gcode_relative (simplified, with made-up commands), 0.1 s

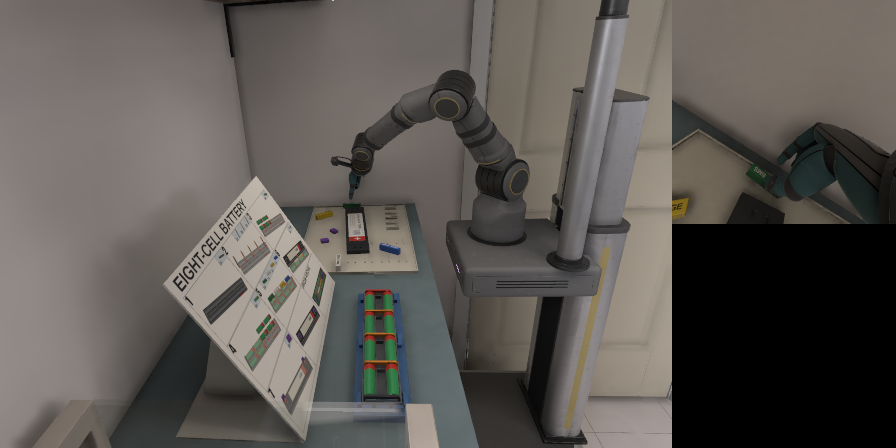R 454 -232 914, 24 -2 -97, -9 -100 0, 10, tips 13 23 105, 13 55 105, 5 36 62. Base. Camera 373 1068 1389, 10 -91 -41, -100 -8 -6

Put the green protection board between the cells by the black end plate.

G91 G1 X0.5 Y0.2 Z-3.6 A0.0 B0.0 C0.0 S10.8
